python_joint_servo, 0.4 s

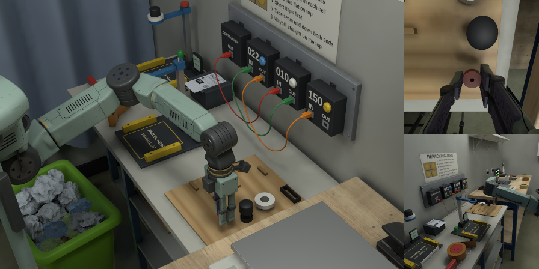R joints 13 107 93 89 73 87 -82, 511 -475 58, 0 -1 -100, -35 -94 1, 28. Torso joints 609. Camera -363 -1208 1165, 60 54 -60, 64 -77 -6
arm.servo_j([0.234, 1.862, 1.617, 1.562, 1.278, 1.523, -1.423])
arm.gripper.move(0.028)
torso.move(0.609)

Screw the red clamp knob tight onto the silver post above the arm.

arm.servo_j([0.053, 1.941, 1.518, 1.606, 1.199, 1.606, -1.440])
arm.gripper.move(0.024)
